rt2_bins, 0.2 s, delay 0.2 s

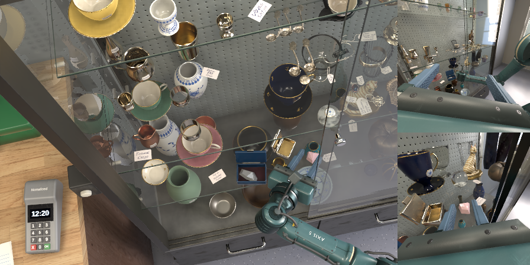R 469 -451 17, 5 -94 -32, -99 -9 12, 37. L 398 44 309, 10 -99 -7, -96 -8 -28, 110. Camera 277 2 1389, 32 -24 -92, -81 -57 -13

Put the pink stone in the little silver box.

0 128 128 128 128 128 128 213 128 128 128 128 128 128 0
